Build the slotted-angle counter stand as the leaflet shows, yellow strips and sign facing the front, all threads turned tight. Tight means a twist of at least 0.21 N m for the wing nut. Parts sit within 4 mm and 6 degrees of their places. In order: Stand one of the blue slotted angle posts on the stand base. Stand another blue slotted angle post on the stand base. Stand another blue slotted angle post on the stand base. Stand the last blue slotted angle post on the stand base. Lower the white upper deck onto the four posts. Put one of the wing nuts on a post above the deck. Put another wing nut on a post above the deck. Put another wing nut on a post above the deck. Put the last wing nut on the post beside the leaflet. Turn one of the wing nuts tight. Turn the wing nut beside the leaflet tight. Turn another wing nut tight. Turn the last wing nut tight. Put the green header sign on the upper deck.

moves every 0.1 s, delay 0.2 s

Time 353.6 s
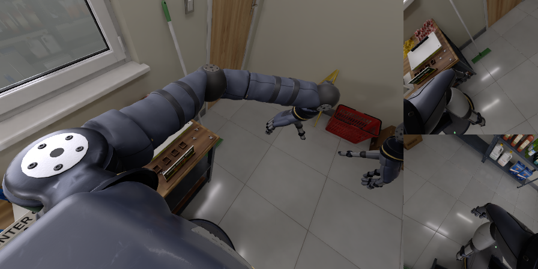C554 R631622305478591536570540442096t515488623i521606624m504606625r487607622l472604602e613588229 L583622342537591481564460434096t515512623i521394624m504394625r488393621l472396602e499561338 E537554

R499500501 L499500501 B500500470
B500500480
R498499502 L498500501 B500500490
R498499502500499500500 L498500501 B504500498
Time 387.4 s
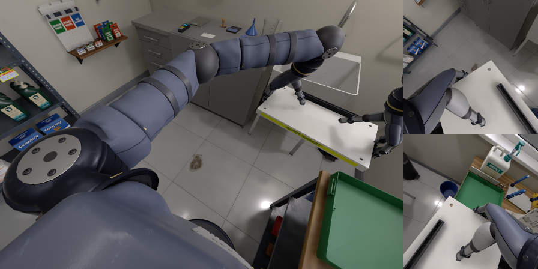C554 R620596320480591535570539439096t515488623i521608623m504606625r487607622l472604602e615562242 L576596361536591482565461435096t515512623i521390622m504394625r488393622l472394601e496550342 E537554

Lm500509502l498498498 B501500499
Rm500499500 Ll498498498 B500500497
Ll498498497 B500500494
Lm500508501l499498497 B500500491
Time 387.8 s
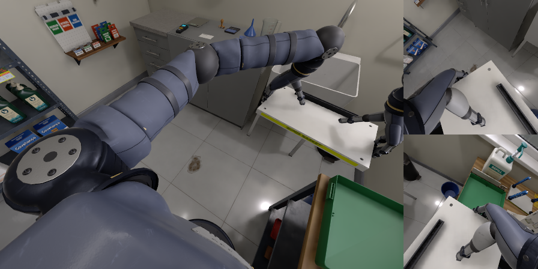C554 R620596320480591535570539439096t515488623i521608623m505606625r487607622l472604602e615562241 L576596361536591482565461435096t515512623i522390622m504394625r487393621l472394601e496550342 E537554

Ll499498497 B500500488
Ll499498497 B500500486
Lr501511503 B500500485
Ll499498497 B500500484
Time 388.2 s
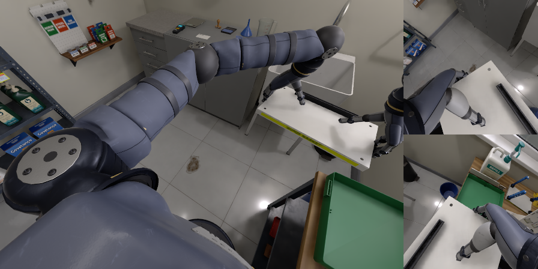C554 R620596320480591535570539439096t515488623i521608623m504606625r487607622l472604602e615562240 L576596361536591482565461435096t515512623i521390622m504394625r487393621l472394601e497550342 E537554

B500500483
Rm499499500 B500500483
B500500484
B500500484
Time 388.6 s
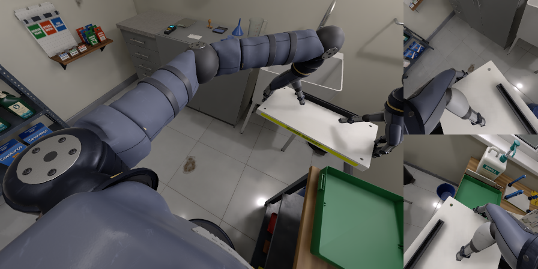C554 R620596320480591535570539440096t515488623i521608623m504606625r487607622l472604602e615563242 L576596361536591482565461435096t515512623i521390622m504394625r487393622l472394601e496550342 E537554

B500500485
B500500487
B500500489
Lm501508501 B500500491
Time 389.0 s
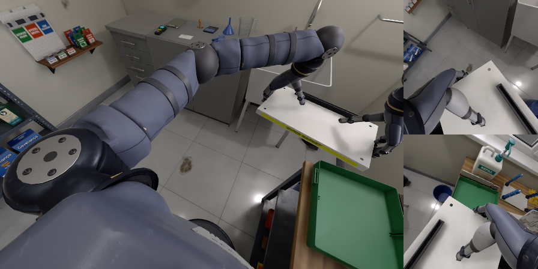C554 R620596320480591535570539440096t515488623i521608623m504606625r487607622l472604602e615563241 L576596361536591482565461435096t515512623i521390622m504394625r487393622l472394601e497550342 E537554

B500500494
Rm501500500
Ll498498498 B500500499
Ll498498498 B500500498
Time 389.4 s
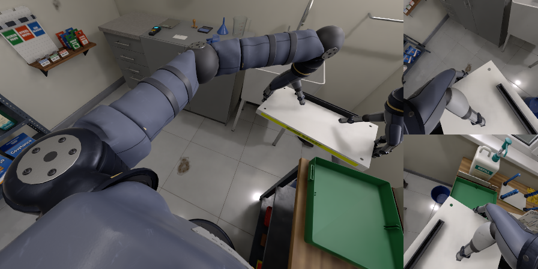C554 R620596320480591535570539440096t515488623i521608623m504606625r487607622l472604602e615563241 L576596361536591482565461435096t515512623i521390622m504394625r487393622l472394601e496550342 E537554

Ll498498498 B500500496
Ll499498498 B500500493
Ll499498498 B500500491
Ll499498498 B500500489
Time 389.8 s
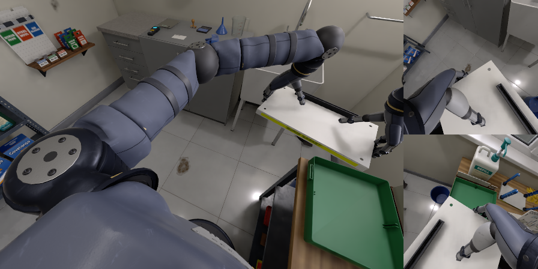C554 R620596320480591535570539440096t515488623i521608623m504607625r487607622l472604602e615563241 L576596361536591482565461435096t515512623i521390622m504394625r488393622l471394601e496550342 E537554

Lm500508500l499498497 B500500487
B500500486
Rm499499501 B500500485
Lm500508501 B500500484
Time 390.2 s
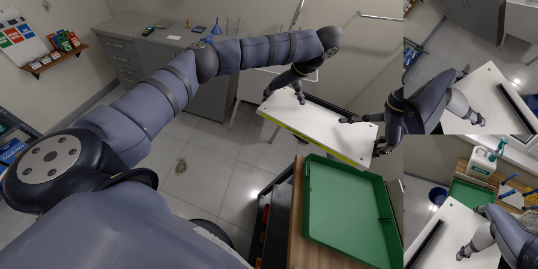C554 R620596320480591535570539440096t515488623i521608623m504607625r487607622l472604602e615563241 L576596361536591482565461435096t515512623i521390622m504394625r488393622l471394601e496550342 E537554

B500500483
Rm500499500 B500500483
Lr501511502l499498498 B500500483
Ll499498498 B500500483
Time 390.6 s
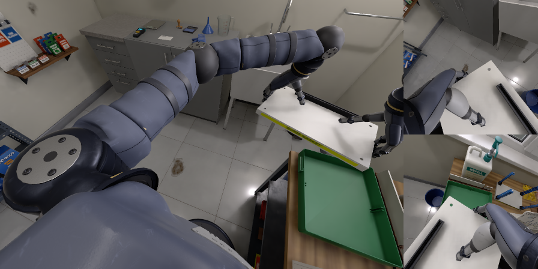C554 R620596320480591535570539440096t515488623i521608623m504606626r487607622l472604602e615563241 L576596361536591482565461435096t515512623i521390622m504394625r488393622l471394601e496550342 E537554

Ll499498498 B500500483
Ll499498498 B500500484
Ll499498498 B500500486
Rm501499499 Lm500508502l499498498 B500500487
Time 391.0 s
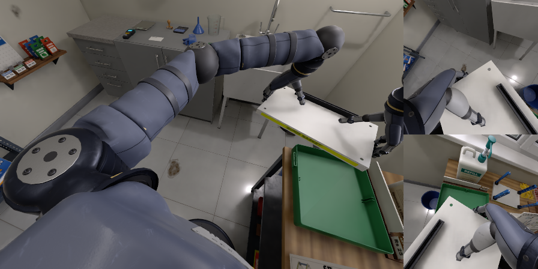C554 R620596320480591535570539440096t515488623i521608623m504606626r487607622l472604602e615563241 L576596361536591482565461435096t515512623i521390622m504394625r488393621l471394601e496550342 E537554

Ll499498498 B500500489
Ll499498498 B500500491
Li499518505l499498498 B500500493
Ri499479505 Lr501511503l499498498 B500500495
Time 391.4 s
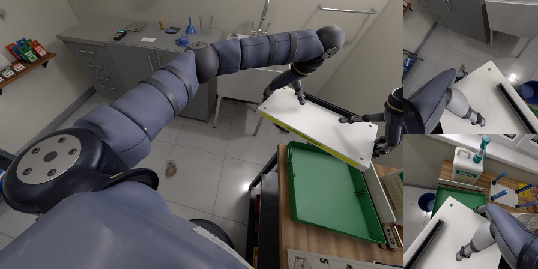C554 R620596320480591535570539440096t515488623i521608623m504606625r487607622l472604602e615563241 L576596361536591482565461435096t515512623i521390622m504394625r488393621l472394601e496550342 E537554

Rm500500501 Ll499498498
Lm501508501l499498498 B500500499
Ll499498498 B500500498
Ll499498498 B500500496
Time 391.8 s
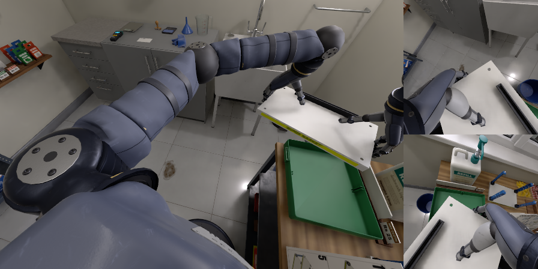C554 R620596320480591535570539440096t515488623i521608623m504606625r487607622l472604602e615563242 L576596361536591482565461435096t515512623i521390622m504393626r488393621l472394601e496550342 E537554

Ll499498498 B500500493
Ll499498498 B500500491
Ll499498498 B500500489
Ll499498497 B500500487
